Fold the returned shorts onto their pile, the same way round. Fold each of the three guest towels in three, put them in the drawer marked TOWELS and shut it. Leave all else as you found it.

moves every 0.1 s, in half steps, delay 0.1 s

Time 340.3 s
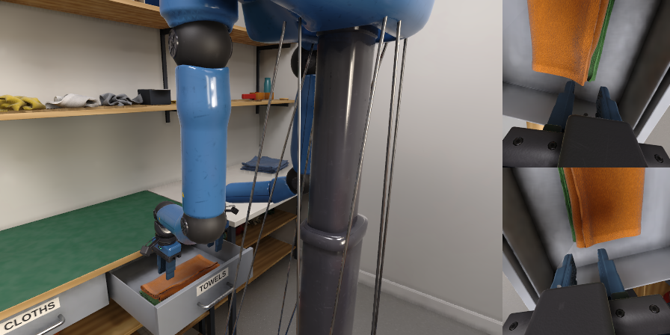C515 R465653517490599508423488562036e543575485 L430653472491599507578512438036e476575402

R500412507 L490410492
R500416512 L482414490
R500416514 L478418488500500500500
R499422513 L478424488
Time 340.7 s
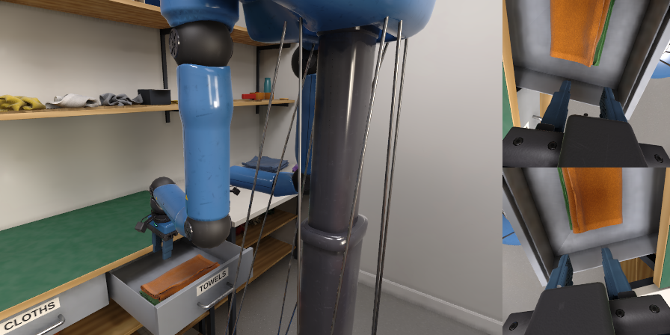C515 R466630519489599509423486562042e546575484 L427631470489599509577514438042e478575399

R500454507 L487452494
R501486502
hold
L500500500
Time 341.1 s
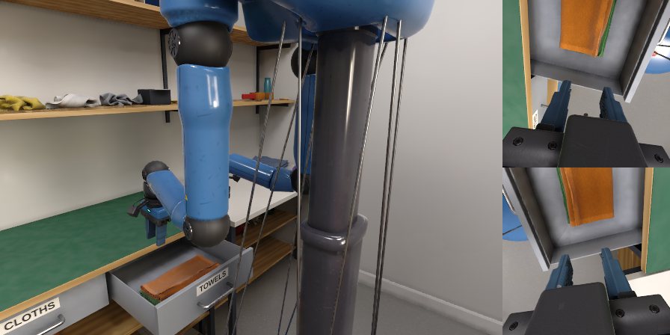C515 R466622520489599509423486562042e546575484 L425622469489599509577514438042e478575400

B500499500
R498500501 B500496500
B501491500
B501484499
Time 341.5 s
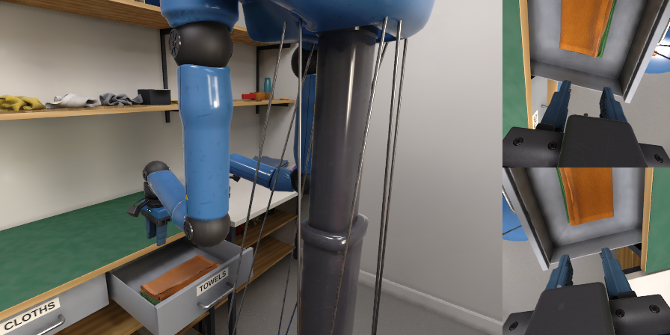C515 R466622521489599509423486562042e546575484 L425622469489599509577514438042e478575400

R502500503500500500500 B502477499
B502471499
B503466499
B503460499
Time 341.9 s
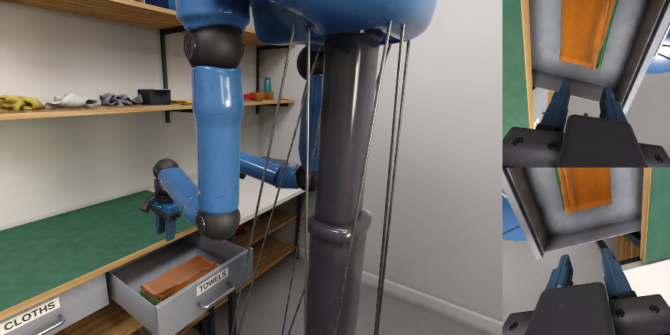C515 R473622530489599509423486562042e551575492 L431622479489599509577514438042e483575408

R503500501 B503456499
B503452498
B503448498
B504444498
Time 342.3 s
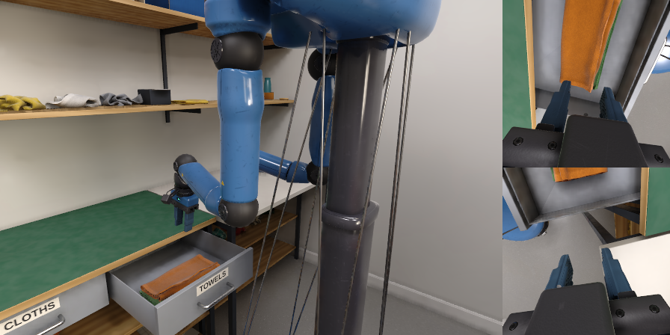C515 R485622547489599509423486563042e562575508 L443622496489599509577514438042e494575424

B504442498
B504440498
B504439498
B505438498
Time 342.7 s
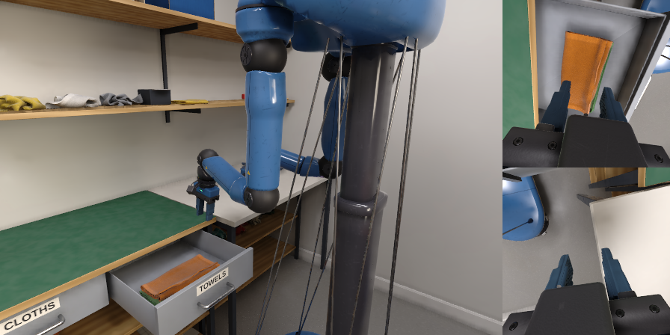C515 R501622569489599509424486563042e577575529 L459622519489599509577514437042e509575446

B505439498
B504440498
B504441498
B504443498
